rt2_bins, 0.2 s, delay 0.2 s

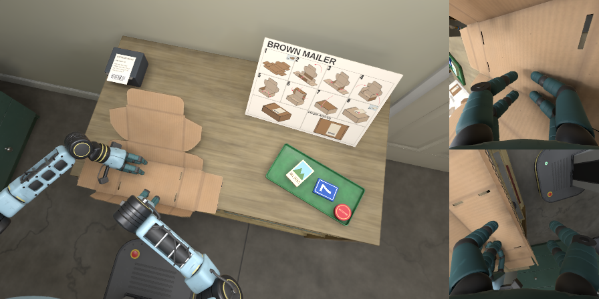R 349 -46 918, 5 18 -98, -95 30 0, 79, tips 19 -48 131, 19 47 131, -19 48 131, -19 -48 131. L 493 31 846, 1 -60 -80, 0 80 -60, 19, tips 19 18 131, 19 -17 131, -19 -17 131, -19 17 131. Base. Camera 342 -309 1840, 27 6 -96, 21 -98 0

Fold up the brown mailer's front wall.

0 134 130 122 116 139 149 73 128 128 128 128 128 128 128 128 128 128 128 128 128 128 128 128 128 128 170 128 128 128 128 128 128 128 128 128 128 128 128 128 128 128
